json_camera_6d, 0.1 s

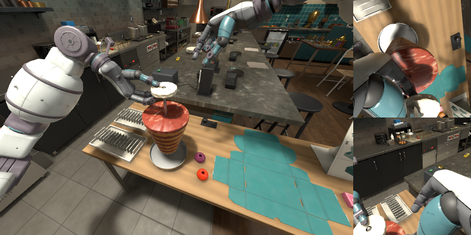R 81 -198 408, -54 74 40, -33 -62 71, 30, tips 21 23 153, 22 93 155, 8 55 93. L -78 -101 442, 98 17 -9, 7 -74 -67, 13, tips 21 -40 153, 30 -73 154, 6 -74 155. Base. Head 6 41. Camera 623, 0 -75 -66
{"right": {"position": [0.081, -0.198, 0.408], "rotation": [-0.773, -0.254, -0.581, -0.331, -0.621, 0.711], "gripper": 0.030, "thumb": [0.021, 0.023, 0.153], "index": [0.022, 0.093, 0.155], "middle": [0.008, 0.055, 0.093]}, "left": {"position": [-0.078, -0.101, 0.442], "rotation": [0.182, -0.648, 0.740, 0.072, -0.741, -0.667], "gripper": 0.013, "thumb": [0.021, -0.040, 0.153], "index": [0.030, -0.073, 0.154], "middle": [0.006, -0.074, 0.155]}, "base": [0.000, 0.000, 0.000], "head": [0.101, 0.720]}

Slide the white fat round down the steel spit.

{"right": {"position": [0.081, -0.198, 0.408], "rotation": [-0.773, -0.254, -0.582, -0.331, -0.621, 0.711], "gripper": 0.030, "thumb": [0.021, 0.023, 0.153], "index": [0.022, 0.093, 0.155], "middle": [0.008, 0.055, 0.093]}, "left": {"position": [-0.077, -0.098, 0.444], "rotation": [0.182, -0.647, 0.741, 0.078, -0.741, -0.667], "gripper": 0.014, "thumb": [0.021, -0.040, 0.153], "index": [0.030, -0.074, 0.154], "middle": [0.006, -0.075, 0.154]}, "base": [0.000, 0.000, 0.000], "head": [0.103, 0.720]}
